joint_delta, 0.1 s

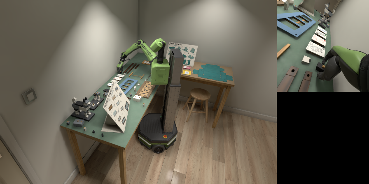R joints -45 123 82 45 79, 490 -419 24, 0 0 -100, 56 83 0, 20, tips 15 22 124, 15 71 126, 6 43 74, -10 40 66. Torso joints 537. Base. Camera 306 1567 1072, -2 -82 -57, -100 2 2

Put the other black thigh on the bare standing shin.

R500500499501500492t500505500i500494500m500500500r500500500 B500500500
